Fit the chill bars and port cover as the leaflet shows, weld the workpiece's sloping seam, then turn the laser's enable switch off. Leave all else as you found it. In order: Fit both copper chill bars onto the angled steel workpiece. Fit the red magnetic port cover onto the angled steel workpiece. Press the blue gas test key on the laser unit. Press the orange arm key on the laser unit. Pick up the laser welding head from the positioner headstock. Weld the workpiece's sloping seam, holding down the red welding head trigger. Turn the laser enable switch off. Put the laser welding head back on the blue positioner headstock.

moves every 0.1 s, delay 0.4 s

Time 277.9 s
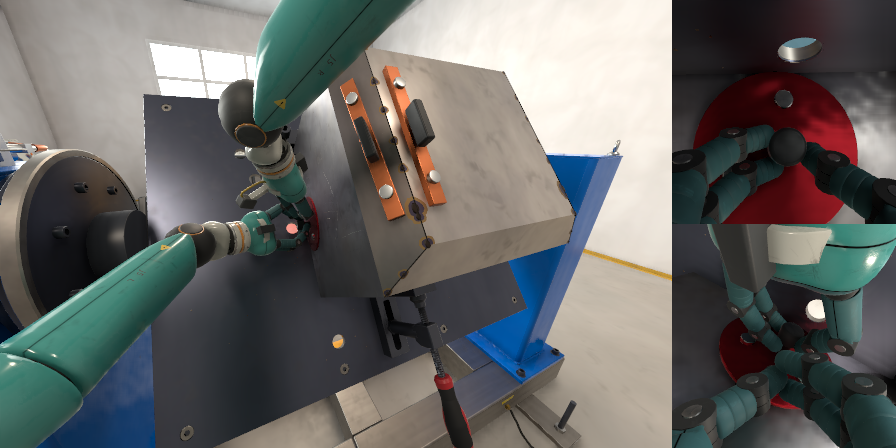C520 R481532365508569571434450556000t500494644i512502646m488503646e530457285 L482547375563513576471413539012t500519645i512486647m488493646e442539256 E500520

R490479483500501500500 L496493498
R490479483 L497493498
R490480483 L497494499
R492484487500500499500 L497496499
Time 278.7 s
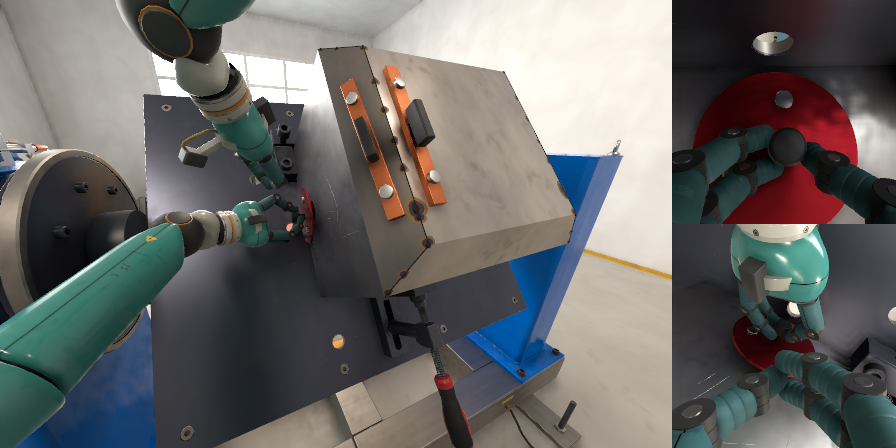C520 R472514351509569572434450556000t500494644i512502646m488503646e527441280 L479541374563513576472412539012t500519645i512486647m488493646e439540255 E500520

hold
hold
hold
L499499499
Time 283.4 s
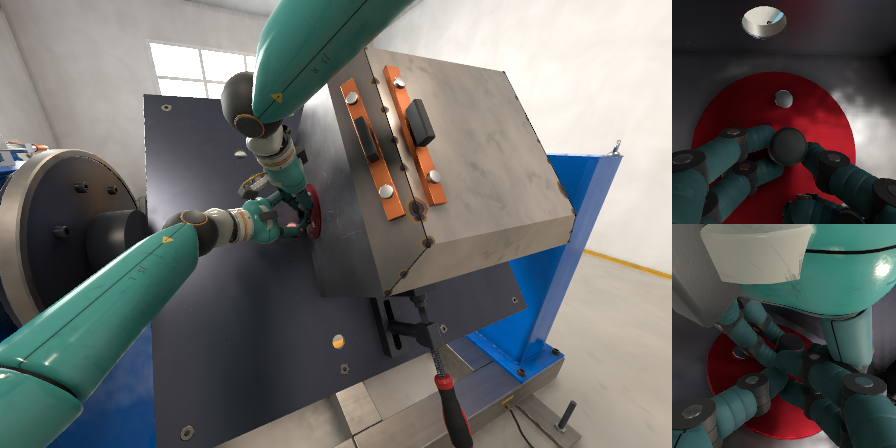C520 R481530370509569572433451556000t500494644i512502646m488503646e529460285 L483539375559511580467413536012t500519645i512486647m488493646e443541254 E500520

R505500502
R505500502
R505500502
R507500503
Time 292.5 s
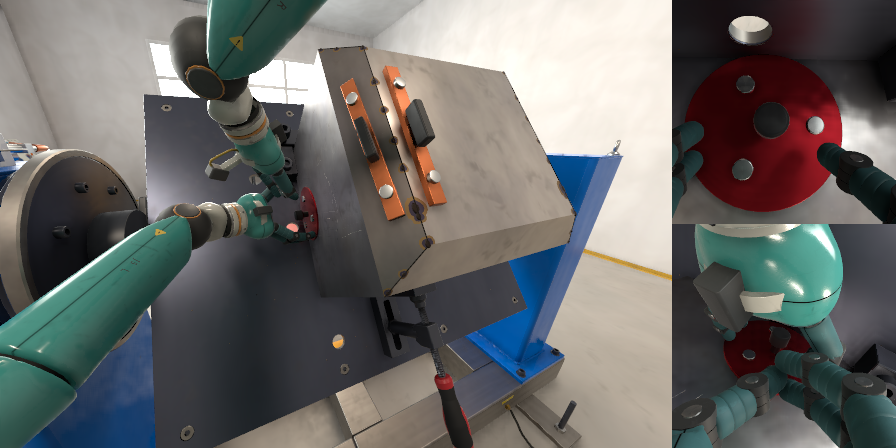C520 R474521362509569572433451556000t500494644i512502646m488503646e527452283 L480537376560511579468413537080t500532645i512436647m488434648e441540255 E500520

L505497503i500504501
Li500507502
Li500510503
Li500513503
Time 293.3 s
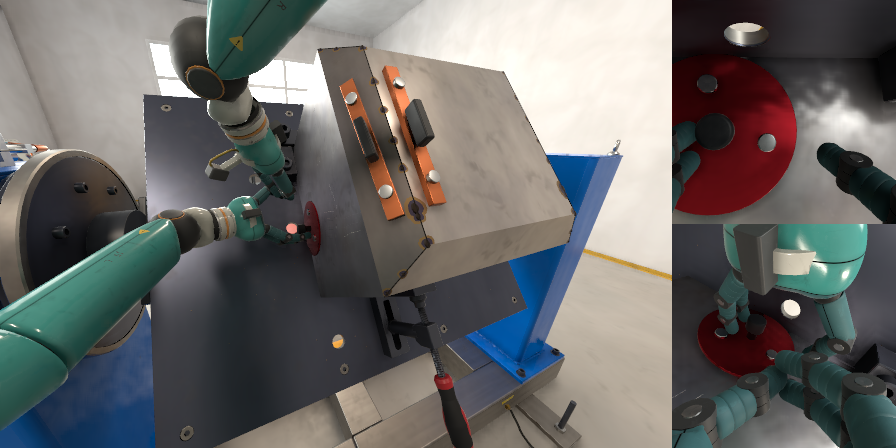C520 R474521362509569572433451556000t500494644i512502646m488503646e527452282 L477538376568505573467413537081t500532645i512435646m488432647e437537259 E500520

Li500491497m500501500
Li500487495
Li500487495m500501500
Li500492497m500502500
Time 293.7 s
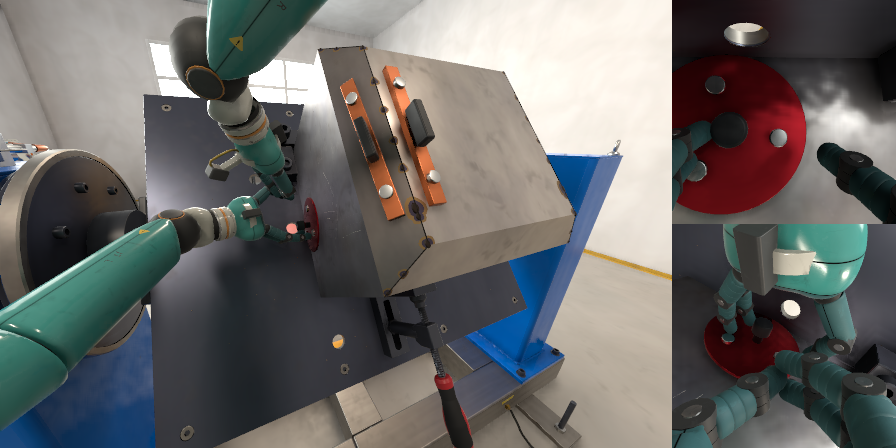C520 R474521362509569572433451556000t500494644i512502646m488503646e527452282 L477538376568505573467413537079t500532645i512443648m488430647e437537259 E500520

Li500502502
R500500500 Li500511505m500499500
Li500512505m500499500
R503508502 Lt500499500
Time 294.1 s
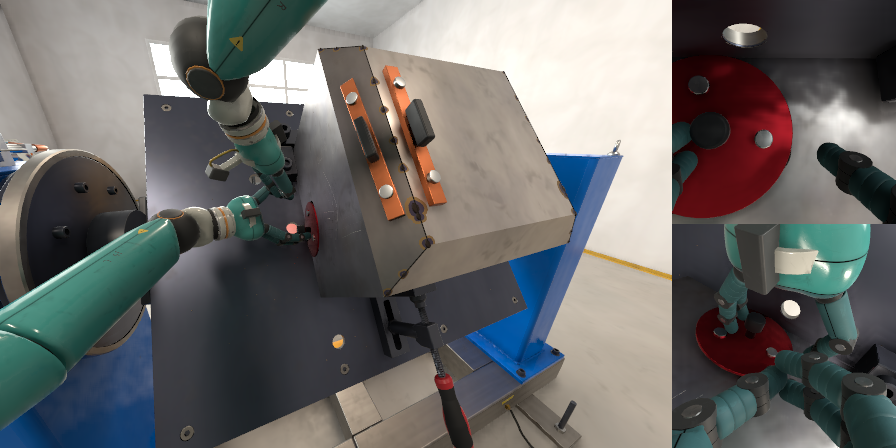C520 R474521362509569572433451556000t500494644i512502646m488503646e527452282 L477537376568505573467413537085t500532645i512428643m488430647e437537259 E500520

R507522504
R510532506
R510534507 Lt500499500
R510532506
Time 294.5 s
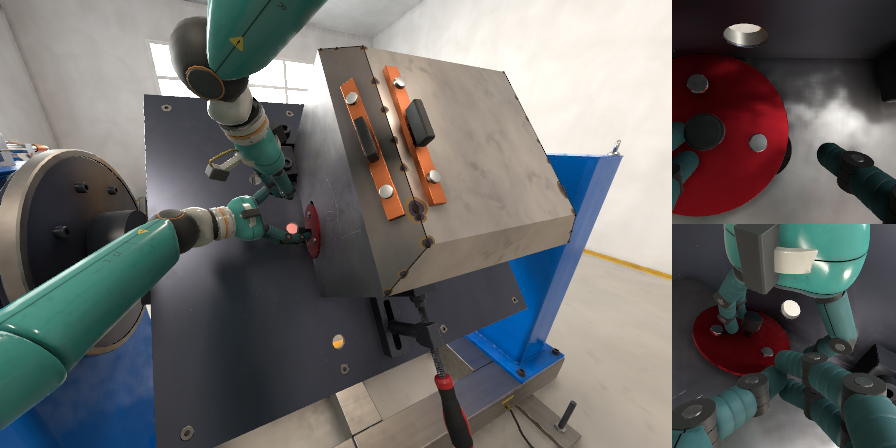C520 R474521362509569572433451556000t500494644i512502646m488503646e527452283 L477537376568505573467413537085t500532645i512429645m488431647e437537259 E500520

R511529506
R511521506
R511511506
R510503506
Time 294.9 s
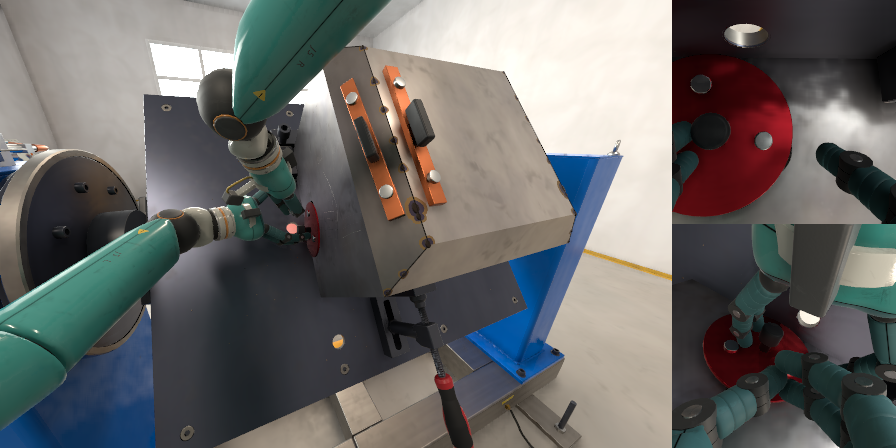C520 R478533364509569571433451556000t500494644i512502646m488503646e528459284 L477537376568505573467413538083t500531645i512431646m488431647e437537259 E500520

R510501505 Lt500501500
R511501505
R511501506
R510501505
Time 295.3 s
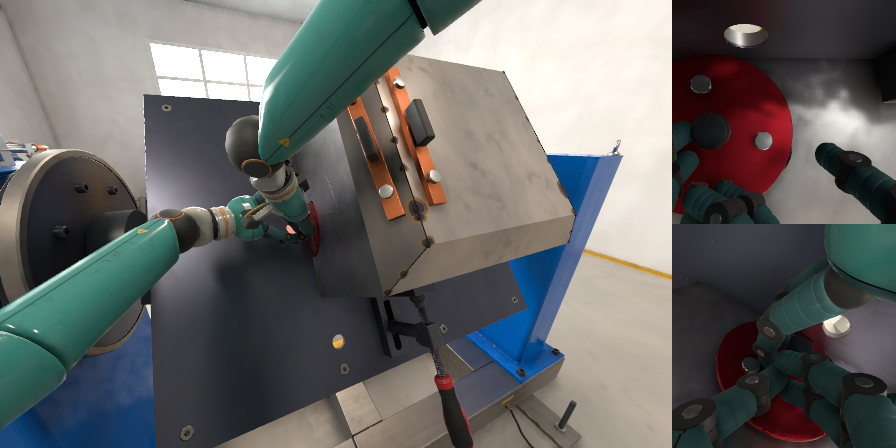C520 R482542367509569572433451556000t500494644i512502646m488503646e529465285 L477537376568505573467413538083t500531645i512431646m488431647e437537259 E500520

R509501505500501500500
hold
hold
L502504500499500502500t500518500i500503501m500504500
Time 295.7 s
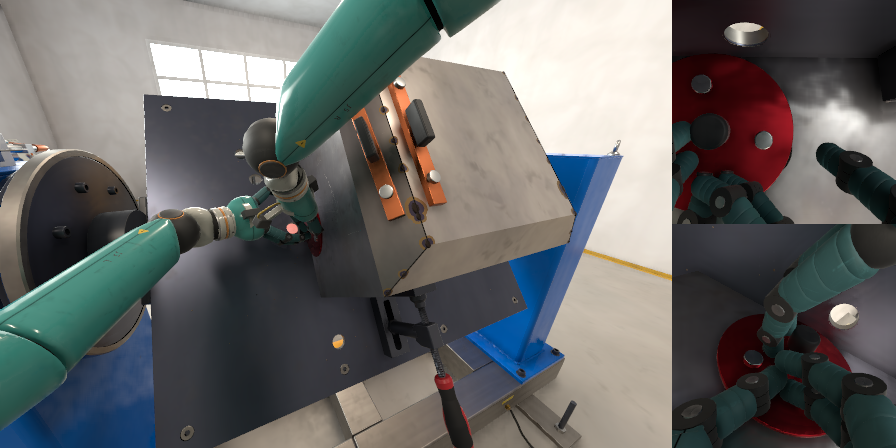C520 R486542369508569572433451555000t500494644i512502646m488503646e532465287 L477537376568505573467413538084t500531645i512430646m488431647e437537259 E500520

L503508499499500503500t500510500m500512500
L503510499498500504500m500512500
L504510498498500504500t500501500m500511500
L504509498499500504500m500512500
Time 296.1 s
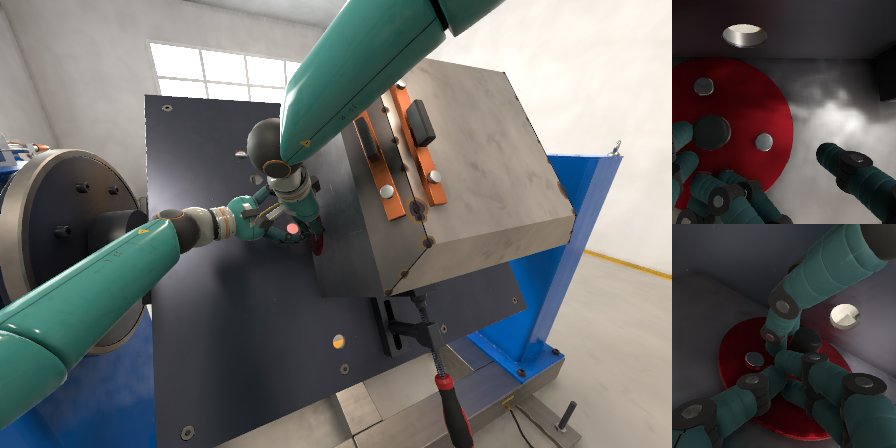C520 R486542369507570571433450555000t500494644i512502646m488505647e533465287 L477537376568505573467413537084t500531645i512430646m488431647e437537259 E500520

L504510499498499504500m500512500
L503509499498499504500t500512500m500512500
L503509499498500504500t500512500m500512500
L503509499498500504500m500512500
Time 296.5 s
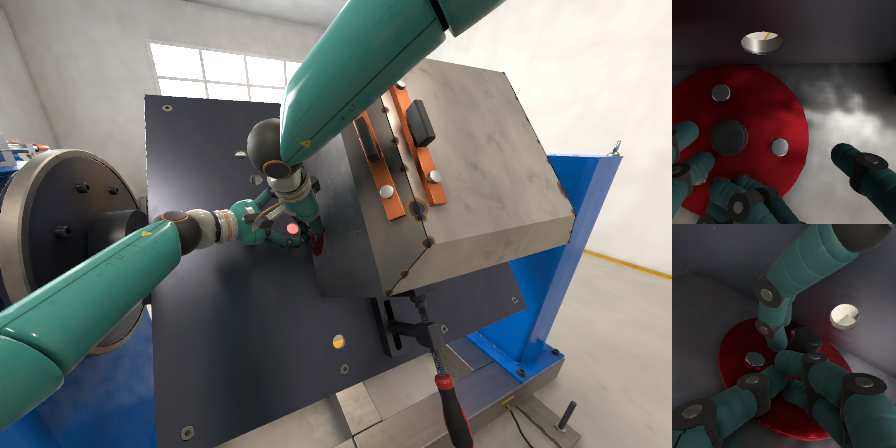C520 R486542369507570571433450555000t500494644i512502646m488505647e533465287 L478541376568510573471413539087t500542645i512433646m488444647e437537258 E500520

L504509499499500504500m500512500
L504509498499500504500m500512500
L503509498498500504500t500492500i500506501m500503499
L502506500t500496500i500504500m500503500
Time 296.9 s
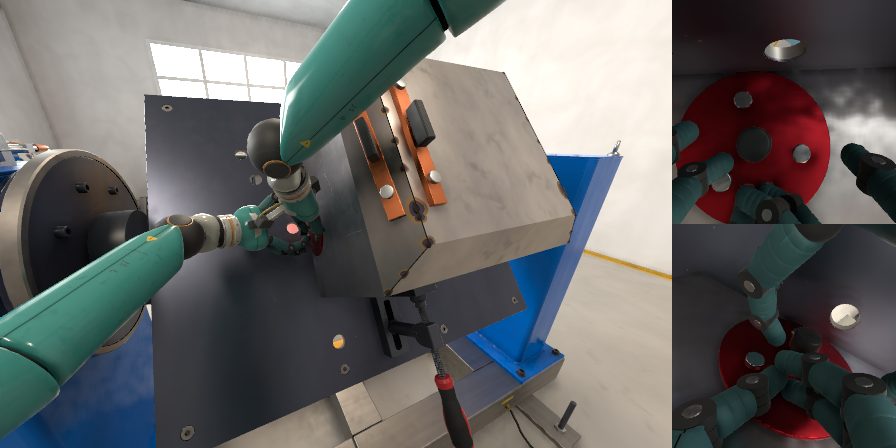C520 R486542369507570571433450555000t500494644i512502646m488505647e533465287 L479545375567516573476412541089t500552646i512433646m488458647e437538257 E500520

L503504501t500489500i500511500m500503500
Lt500490500i500511500
Lt500491500i500511500
L502500501t500493500i500511500
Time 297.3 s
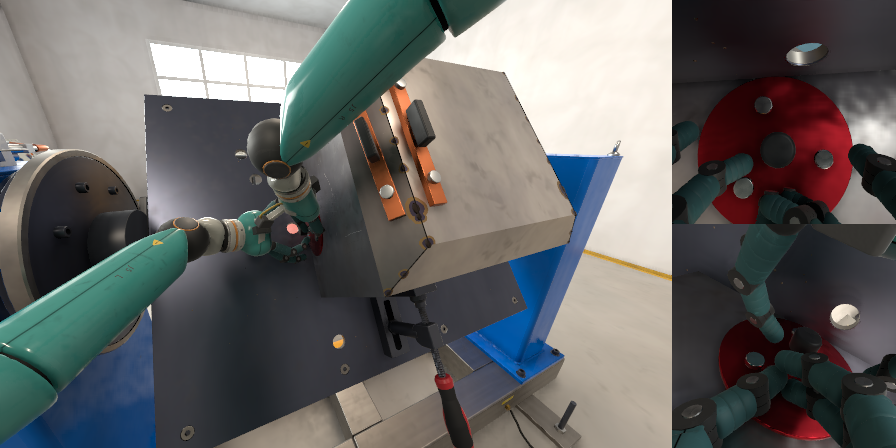C520 R486542369507570571433450555000t500494644i512502646m488505647e533465287 L480549374565521573481412543083t500553645i512434647m488471647e436539257 E500520

L503500501t500489500i500511500
Lt500488500i500511500
L502500501t500494500i500512500
Lt500495500i500512500
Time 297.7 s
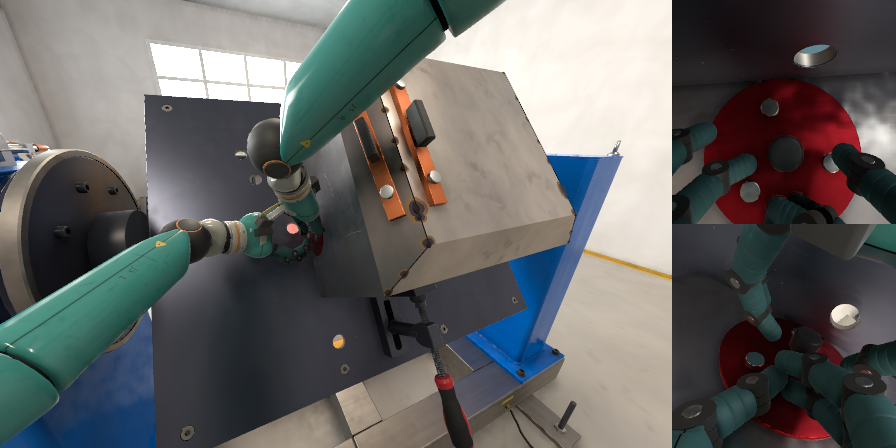C520 R486542369507570571433450555000t500494644i512502646m488505647e533465287 L481550374565522573481412543064t500541645i512447647m488473647e437539257 E500520

Li500512500
Lt500495499i500503499m500504499
Lt500485496i500508498m500511497
Lt500499500i500502500m500501500
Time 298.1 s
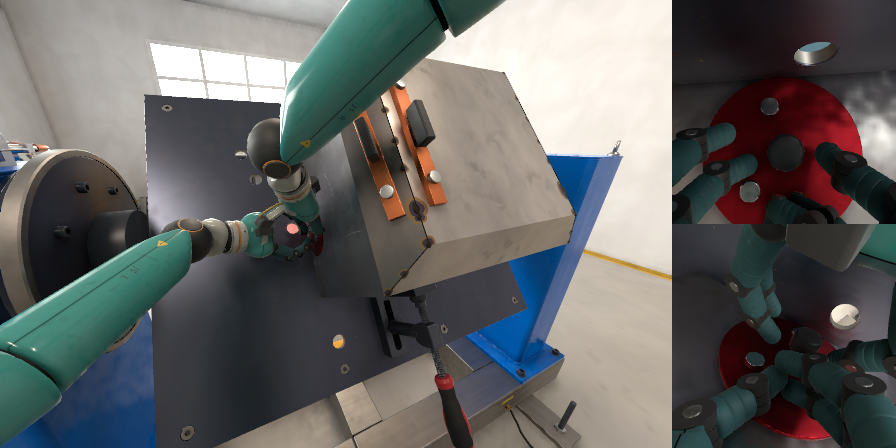C520 R486542369507570571433450555000t500494644i512502646m488505647e533465287 L482550374565522572481412543046t500530646i512460647m488474647e437538257 E500520

Lt500504501i500504501m500496501
L501502501t500508502
R508500505 Lt500504501i500502500
Lt500501500
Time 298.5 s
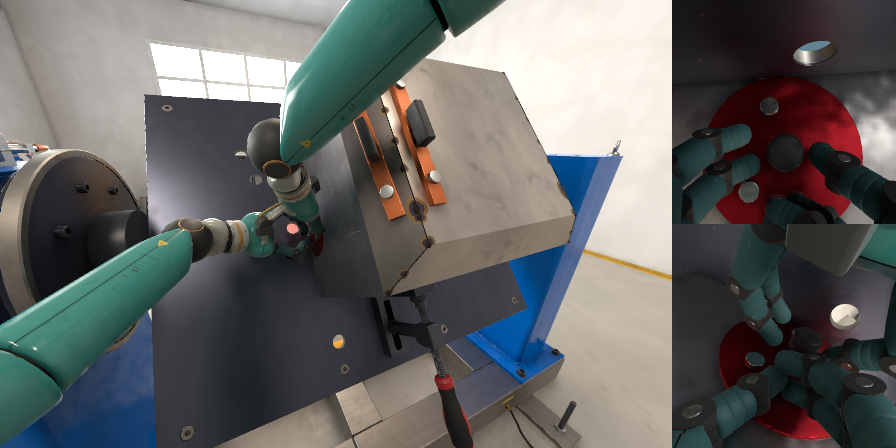C520 R486542369507570571433450555000t500494644i512502646m488505647e533465287 L482550374565522572481412543032t500523644i512470646m488478645e437538257 E500520

hold
hold
Lt500495500i500505500m500505500
hold
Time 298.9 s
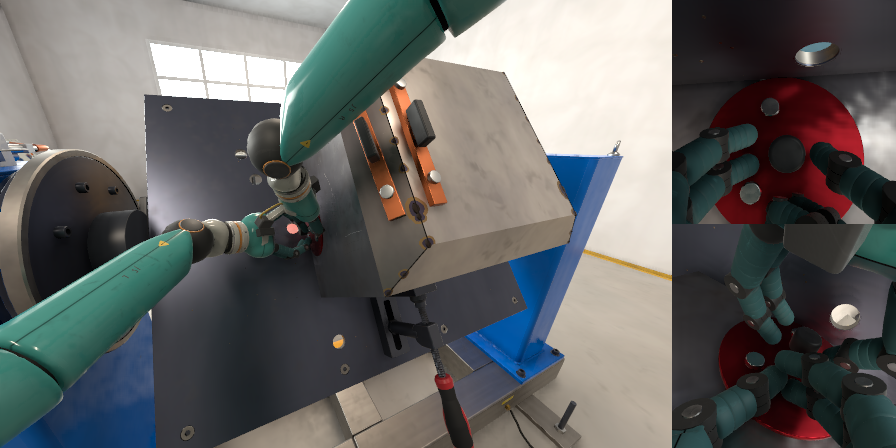C520 R486543369507570571433450555000t500494644i512502646m488505647e533465287 L482550374565522572481412543036t500527645i512474647m488474646e437538257 E500520

Lt500495500i500505500
Lt500495500i500505500m500505500
Lt500495500i500505500
Lt500501500i500505500m500504500
L502501500t500501500i500505500m500505500
Li500505500
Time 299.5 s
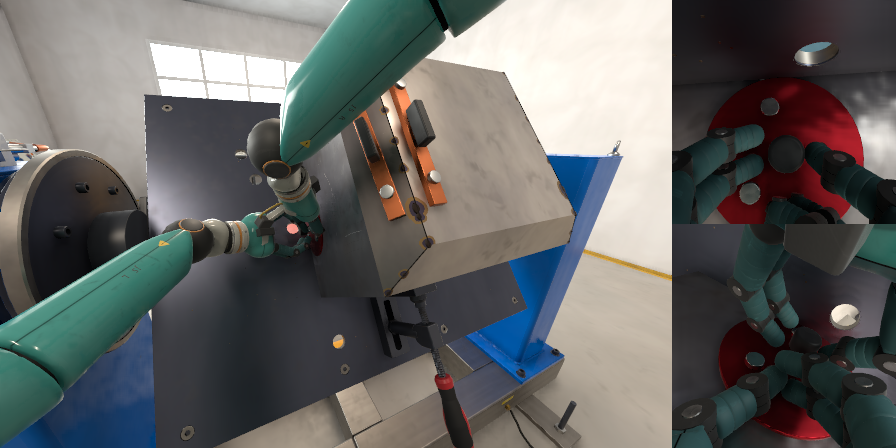C520 R486543369507570571433450555000t500494644i512502646m488505647e533465287 L482550374565522572481412543027t500522645i512479646m488479646e437538257 E500520

Li500505500m500505500
Lt500498500i500501500m500501500
Lt500489496i500506497m500506497
Lt500479491i500513494m500513494
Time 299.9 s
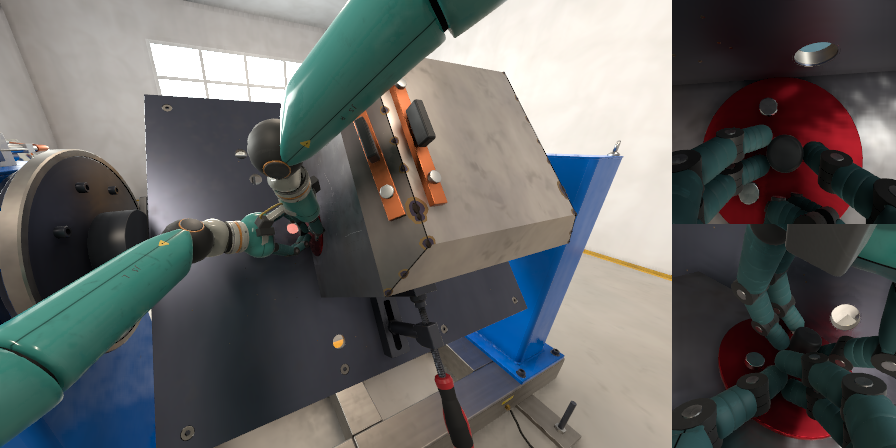C520 R486543369507570571433450555000t500494644i512502646m488505647e533465287 L482550374565522572481412543021t500522646i512484647m488483646e437538257 E500520

Lt500474487i500519491m500519491
Lt500476488m500518492
Lt500476489
L500500500
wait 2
R508497505 L500497500
R508493506 L500493500
R507488506 L500488501
R508484506 L500484501
R508483506 L500483501e501499501
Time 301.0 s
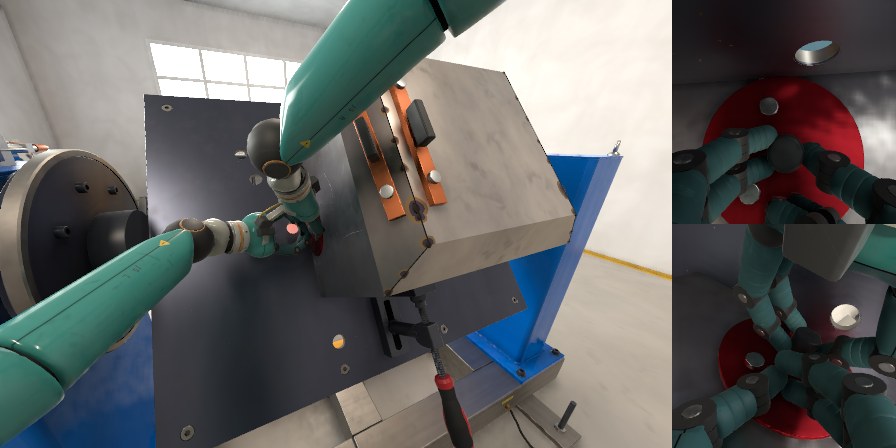C520 R486543369507570571433450555000t500494644i512502646m488505647e533465287 L482550374565522572482412543015t500519645i512487646m488486646e437538257 E500520

R508484506 L500484501e502499501
R507484506 L500484501
R507483506 L500483501
R508484505 L500484500
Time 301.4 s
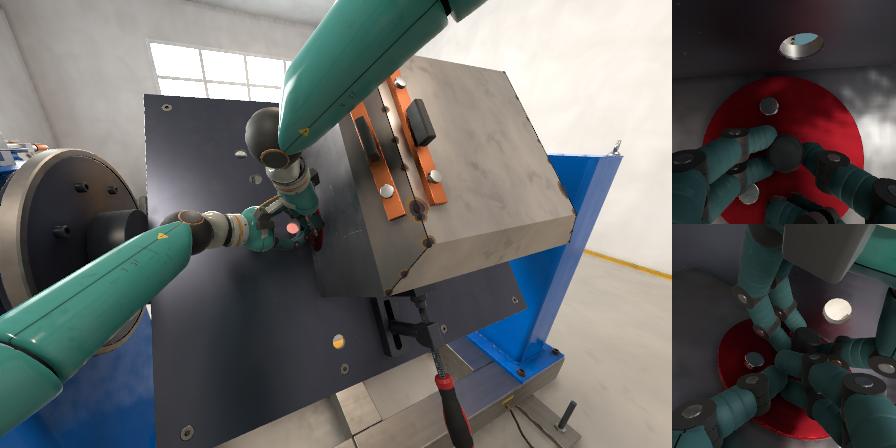C520 R486539369507570571433450555000t500494644i512502646m488505647e534462287 L482546374565522572482412543015t500519645i512487646m488486646e437538258 E500520

R508485505 L501485500
R507487505 L501488500
R507491505 L500491500
R508495505 L500494500
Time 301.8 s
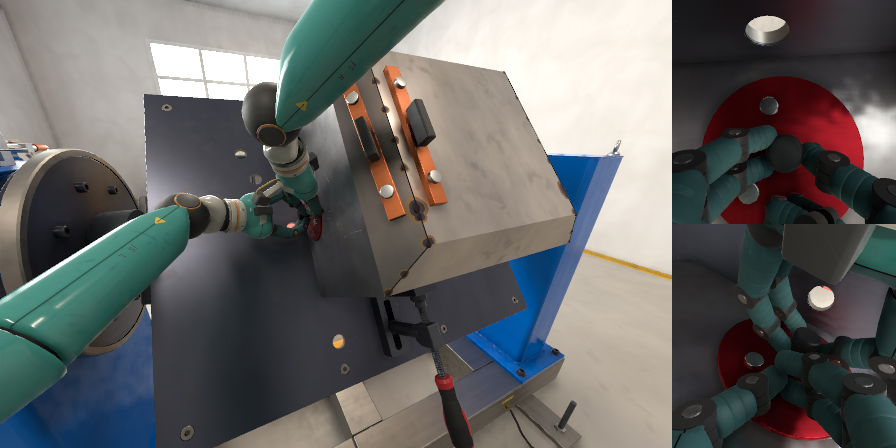C520 R486532370507570571433450555000t500494644i512502646m488504647e534458286 L482539375565522572482412543015t500519645i512487646m488486646e437537259 E500520

R508497505
hold
hold
Lt500514500i500490500m500490500
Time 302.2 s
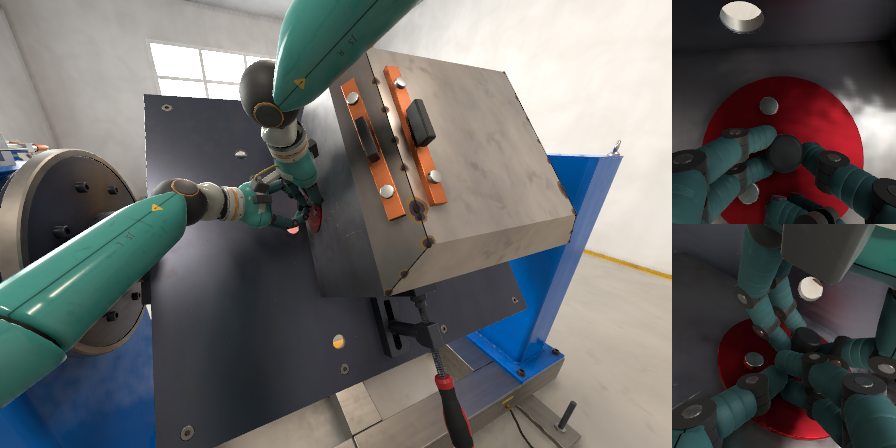C520 R486527370507570571433450555000t500494644i512502646m488504647e535455286 L482535375565522572482412543015t500518645i512487646m488486646e436536260 E500520

Li500485503m500484504
Lt500514500i500482504m500482504
L501503500t500509500i500482503m500482503
Lt500502500i500481501m500481501
Lt500499501i500481500m500481500
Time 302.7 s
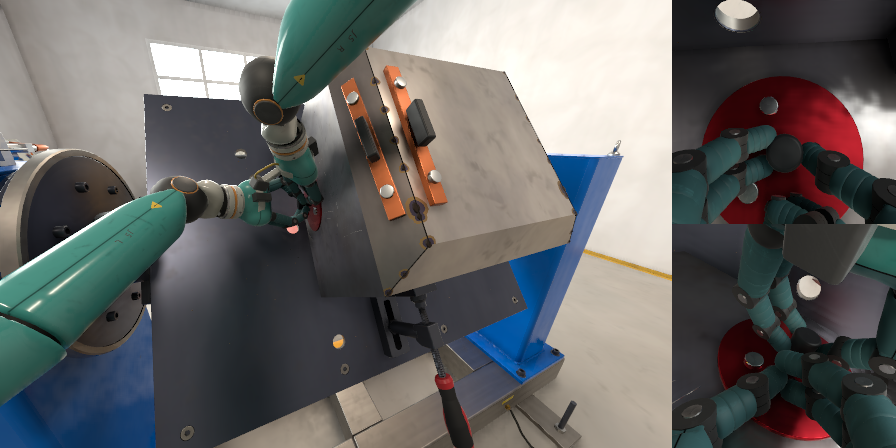C520 R486527370507570571433450555000t500494644i512502646m488504647e535455286 L482534375565522572482412543017t500519644i512485646m488485646e436536260 E500520

Li500481499m500481499
Lt500499501i500482498m500483498
Li500486498m500487498
Li500489499m500490499
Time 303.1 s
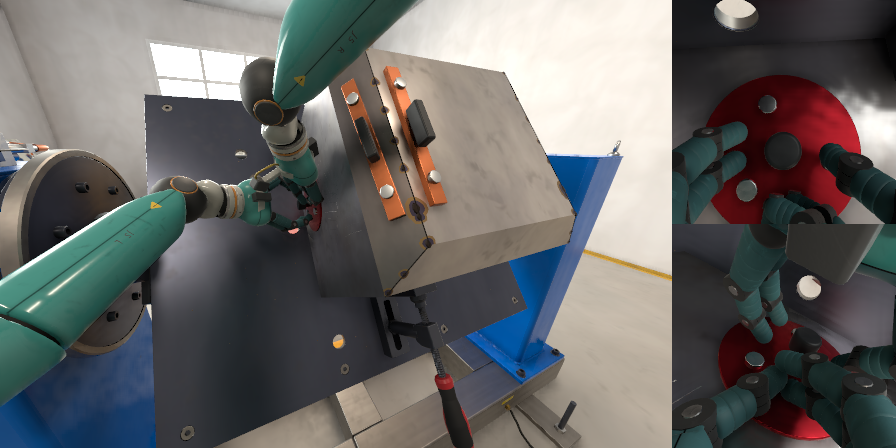C520 R486527370507570571433450555000t500494644i512502646m488504647e535455286 L482534375565522572481412543054t500534644i512463650m488462650e436536260 E500520

Li500492499m500493499
Li500493499m500494499
Li500493499m500494499
L500502502i500494499m500494499
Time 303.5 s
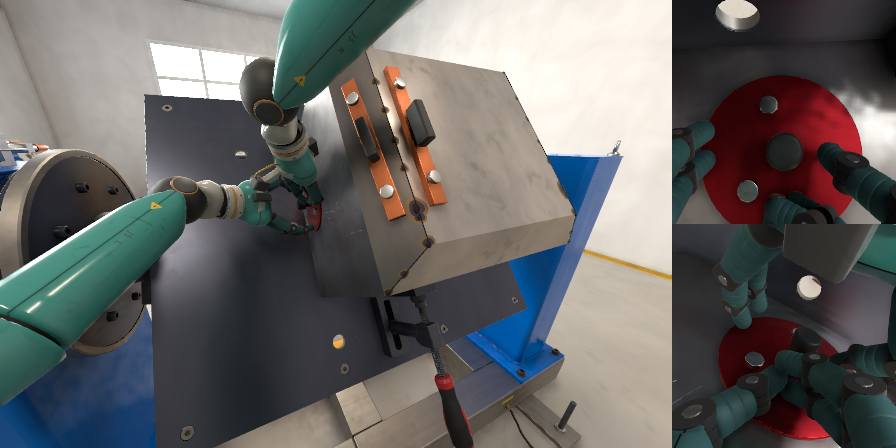C520 R486527370507570571433450555000t500494644i512502646m488505647e535455286 L482534375565522572481412543074t500532646i512441649m488440649e436536260 E500520

L499503504i500495499m500495499
L498504505m500496499
L498503505
L499502503
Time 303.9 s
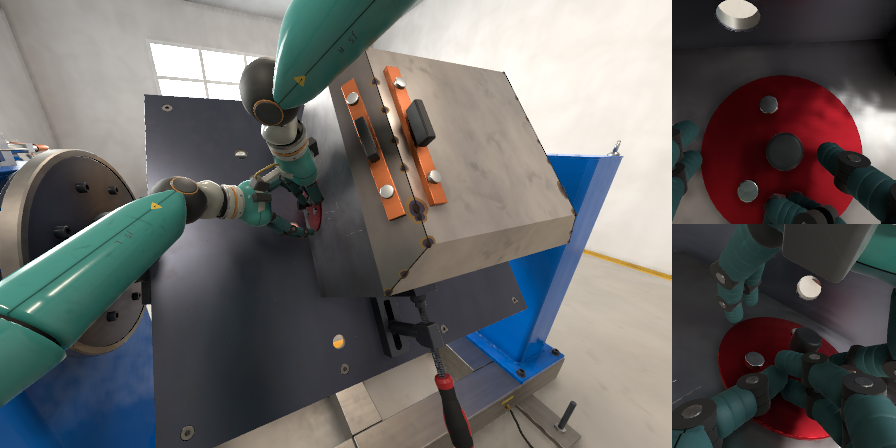C520 R486527370507570571433450555000t500494644i512502646m488505647e535455286 L482534375565522572481412543083t500532646i512431648m488432648e436536260 E500520

Lt500499499
hold
Lt500498499
R504499503
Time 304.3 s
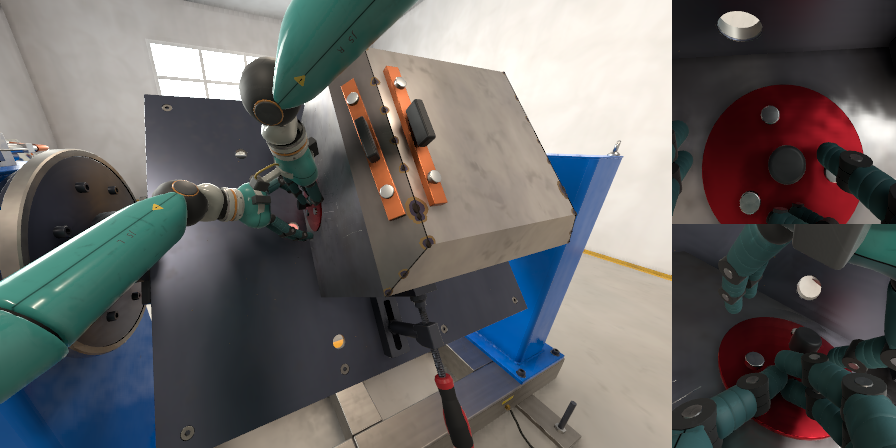C520 R486527370507570571433450555000t500494644i512502646m488505647e535455286 L481536377565522572481412543089t500532646i512426647m488426647e436535261 E500520

R486499496
R469497486
R478486477
R502473476
R510473479
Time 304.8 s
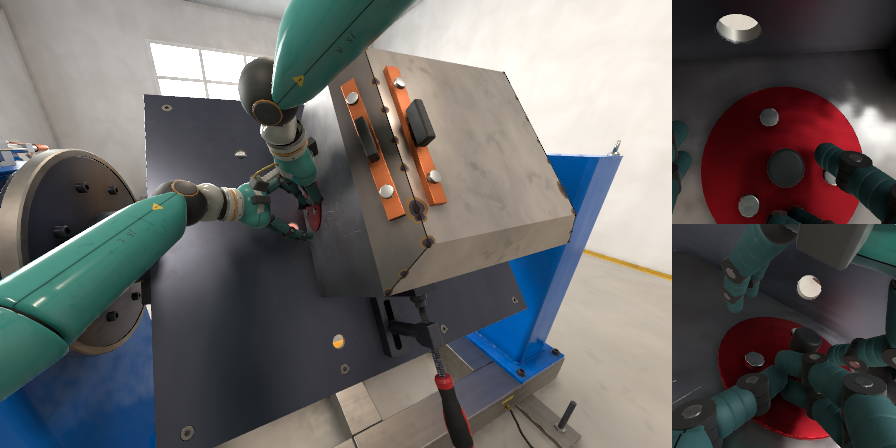C520 R485527370508570571433451556000t500494644i512502646m488504647e535455286 L480536377565522572481412543087t500530644i512426647m488426646e435535261 E500520

R505482483
R500491491
R499496497
hold
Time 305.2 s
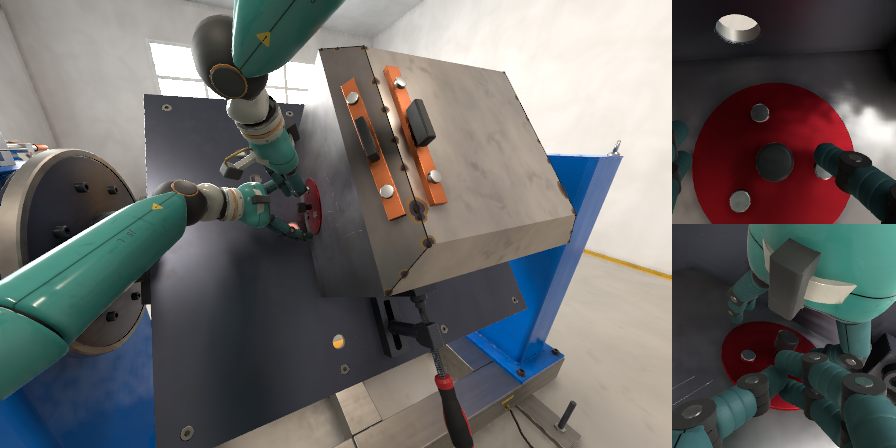C520 R480519361508569572433450556000t500494644i512502646m488503646e532449284 L480535377565522572481412543087t500530644i512426647m488426646e435535261 E500520

hold
L503503496501499498500t500521501i500504500m500505500
L504505493502497496500t500513501i500512500m500512500
L503504495i500511500m500512500
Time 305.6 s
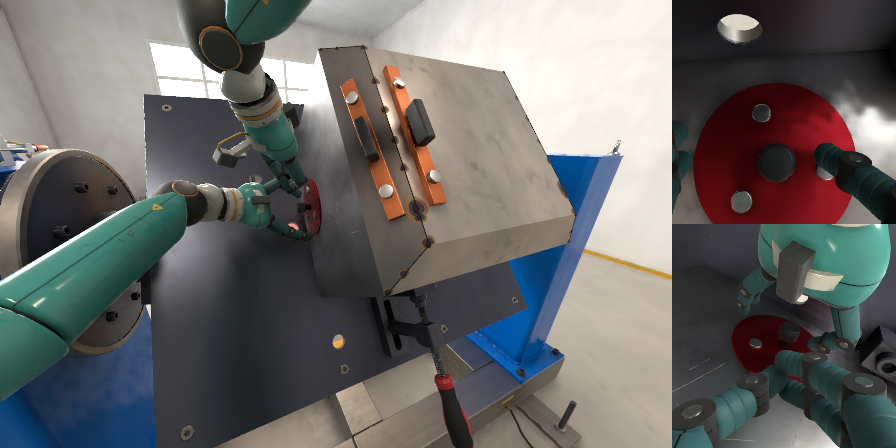C520 R480516357508569571433450556000t500494644i512502646m488503646e534443283 L480536377565522572481412543087t500530644i512426647m488426646e435535261 E500520

Lt500502500i500511500m500511500
Li500511500m500511500
L500500500t500502500i500511500m500512500
Lt500513500i500511500m500511500
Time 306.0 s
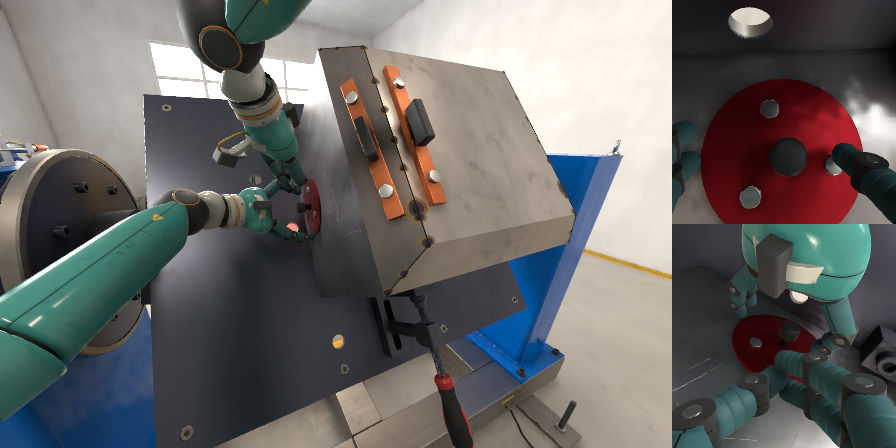C520 R480516357508570571434451556000t500494644i512502646m488503646e534443283 L482537375564519574477412542091t500543646i512435647m488435647e437537259 E500520

Li500511500m500512500
L499500499i500511500m500512500
Li500511500m500512500
Li500511500m500512500
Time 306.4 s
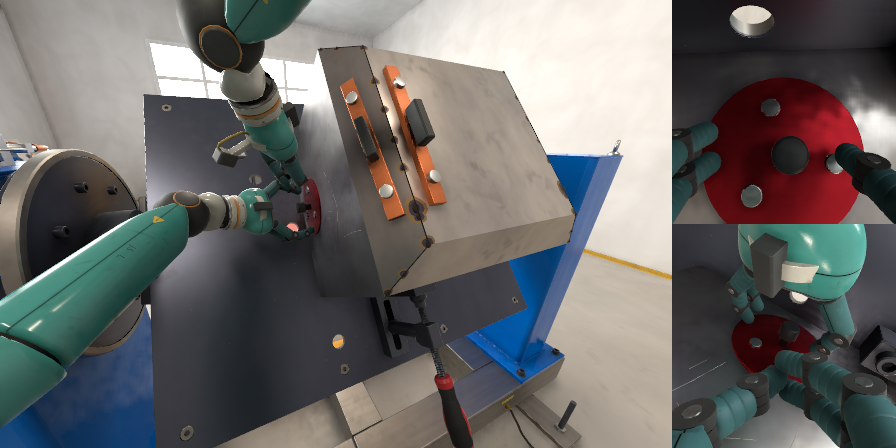C520 R480516357508570571434451556000t500494644i512502646m488503646e534443283 L482537375564518574477412541080t500546646i512448647m488449647e437538258 E500520

L500499500i500512500m500512500
Li500512500m500505500
Li500506500m500505500
Lt500492500i500501500m500502500
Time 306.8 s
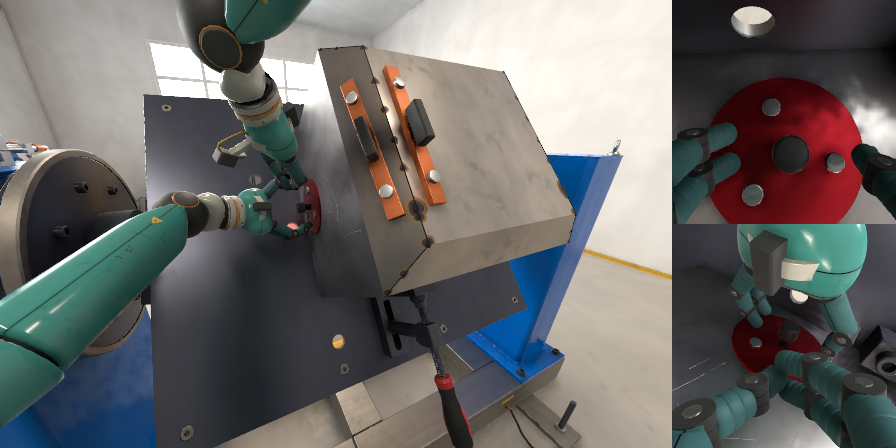C520 R480516357508570571434451556000t500494644i512502646m488503646e534443283 L481537375564518574477412541078t500557646i512461647m488463647e437538258 E500520

Lt500485500i500504499m500507499
Lt500491500i500506500m500505500
Lt500494500i500506500m500505500
Lt500495500i500505500m500505500
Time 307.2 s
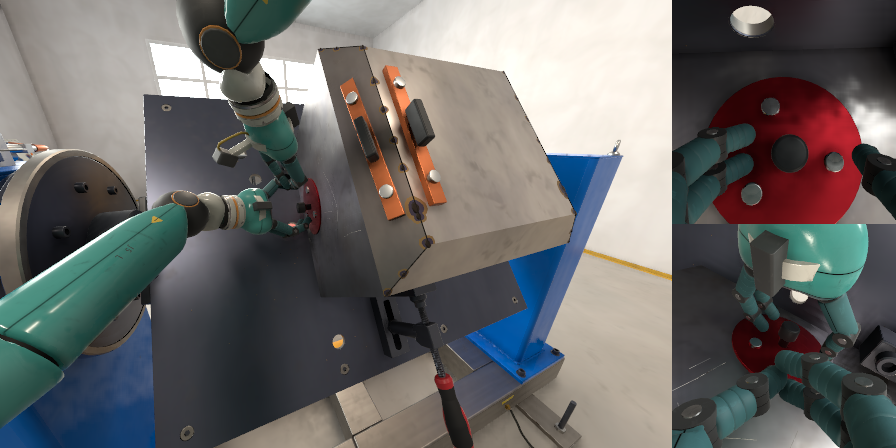C520 R480516357508570571434451556000t500494644i512502646m488503646e534443283 L481537375564518574477412541068t500557646i512472647m488471647e437538258 E500520

Li500506500m500505500
Lt500495500i500506500m500505500
Lt500495500i500506500m500505500
Lt500495500i500506500m500505500
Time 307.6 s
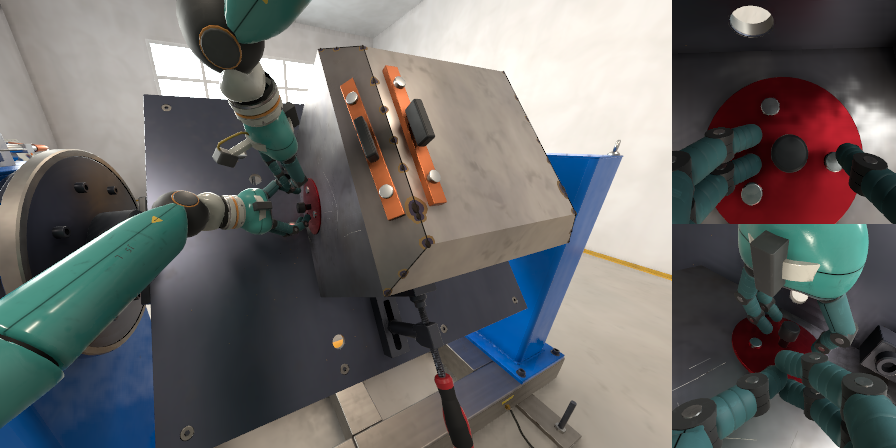C520 R480516357508570571434451556000t500494644i512502646m488503646e534443283 L481537375564518574477412541050t500545646i512477647m488477647e437538258 E500520

Lt500495500i500506500m500505500
Lt500495500i500506500m500505500
Lt500495500i500506500m500505500
Lt500494500i500501500m500501500
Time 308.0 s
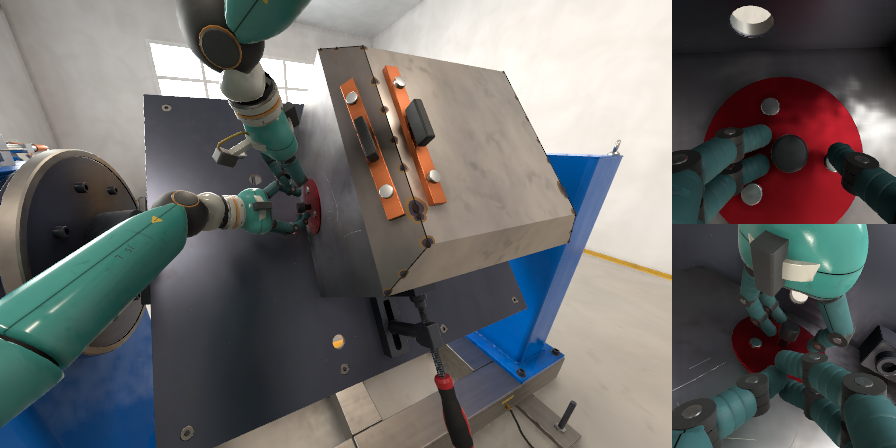C520 R480516357508570571434451556000t500494644i512502646m488503646e534443283 L481537375564518574477412541038t500539646i512484647m488483647e437538258 E500520

Lt500494499i500500499m500499499
Lt500494499
Lt500495500
Lt500496500
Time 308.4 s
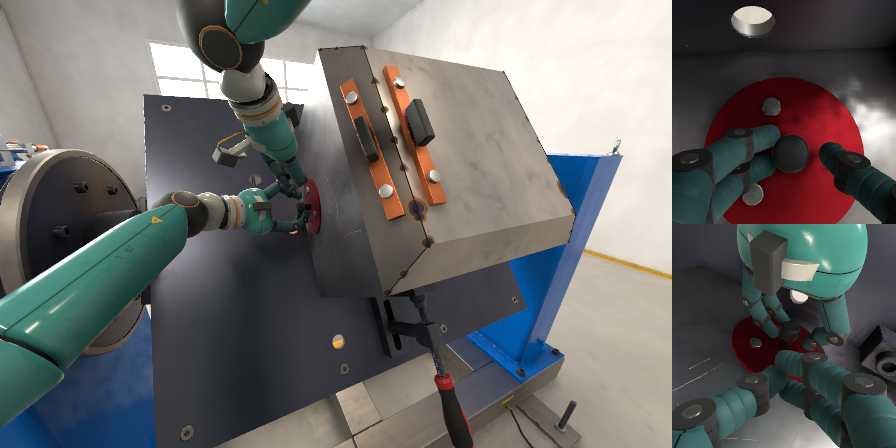C520 R480516357508570571434451556000t500494644i512502646m488503646e534443283 L481537375564519574477412541027t500533646i512489648m488487647e437538258 E500520

Lt500496500
Lt500495500m500499500
hold
Lt500493498i500507497m500505498
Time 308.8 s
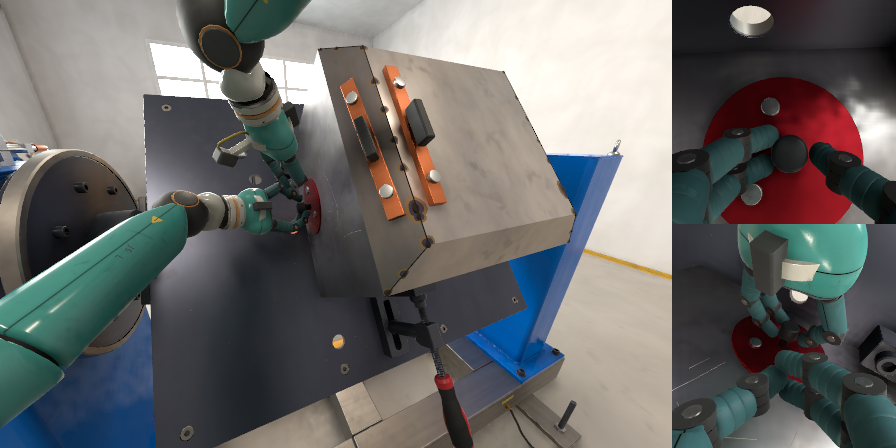C520 R480516357508569571434450556000t500494644i512502646m488503646e534443283 L481537375564518574477412541022t500526645i512488647m488486646e437538258 E500520

Lt500485494i500515494m500513495
Lt500476489i500521490m500519492
hold
Lt500480491i500517492m500514494
Lt500483493i500515494m500512496
Lt500480492i500517493m500514495
Lt500479491i500518492m500515494
Lt500483494i500515494m500511496
Lt500483493i500515493m500512495
L500501500m500511496
L500504499t500482493m500512496
L500508499t500483493i500514494m500511496
L500511499t500480492i500515493m500512495
L500513499t500477490i500516492m500513494
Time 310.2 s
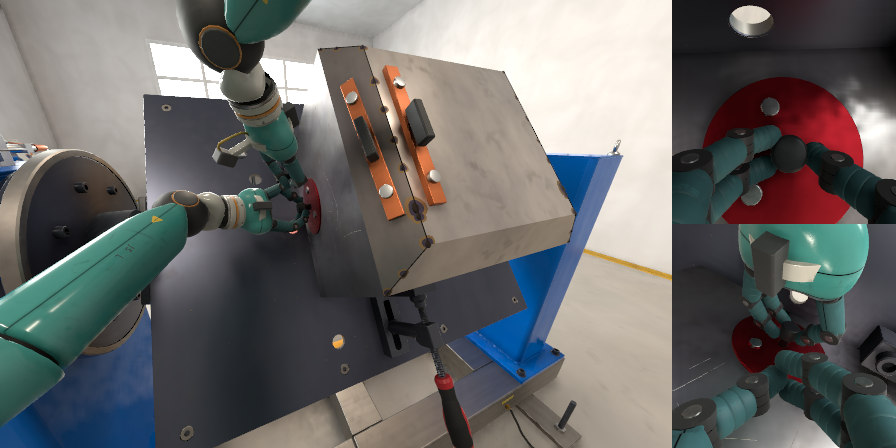C520 R480516357508570571434451556000t500494644i512502646m488503646e534443283 L481537375564518574477412541015t500521645i512490647m488488646e437538258 E500520

L500515499t500474489i500517492m500514494
L500513499t500473488
L500510499t500474489
hold
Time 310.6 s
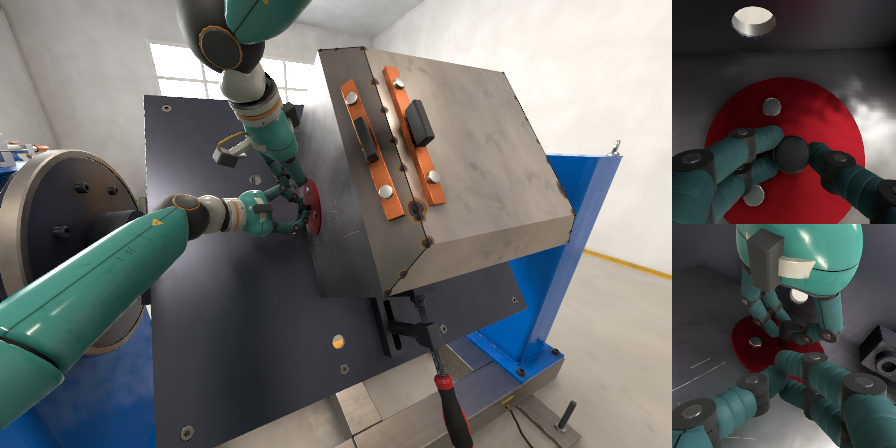C520 R480516357508569571434450556000t500494644i512502646m488503646e534443283 L481538375564517575477411540015t500523645i512491646m488489645e437538258 E500520

hold
hold
L500502499
L500500499
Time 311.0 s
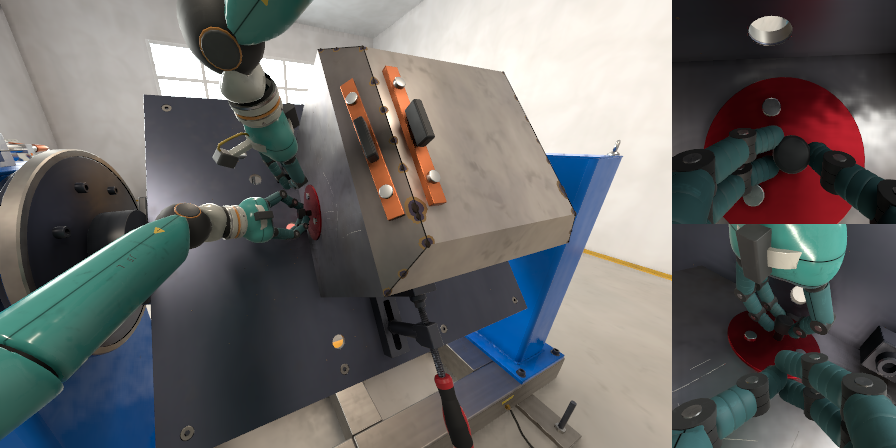C520 R480516357508570571434451556000t500494644i512502646m488503646e534443283 L482541375564517575477411540015t500523645i512492646m488490645e437538257 E500520

hold
hold
Lt500494497i500496499m500494500
Lt500516500i500491500m500491500
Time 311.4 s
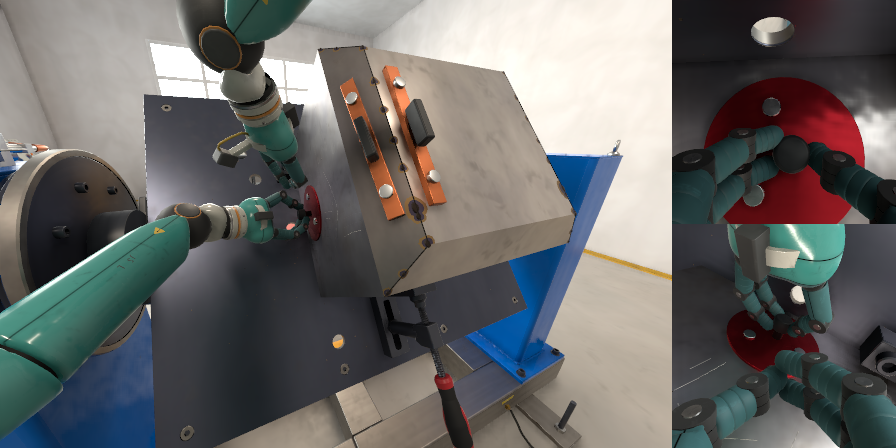C520 R480516357508570571434451556000t500494644i512502646m488503646e534443283 L482541375564518575477412541015t500522645i512491646m488489645e437538257 E500520

Li500492499m500492499
Lt500517500i500492499m500491499
Lt500504500i500489500m500488501
Lt500496500i500487501m500485501
Li500486501m500486501
